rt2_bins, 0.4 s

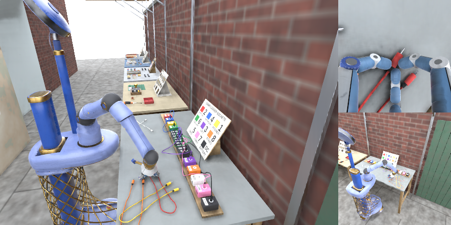R 394 -243 846, -4 56 -83, 84 46 27, 13, tips 0 -15 132, 14 8 132, -10 8 133. Base. Camera 345 -1199 1618, 17 91 -38, 98 -19 -2

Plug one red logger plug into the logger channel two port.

0 128 128 132 128 128 128 235 128 129 128 127 128 127 129 128 128 128 128 128
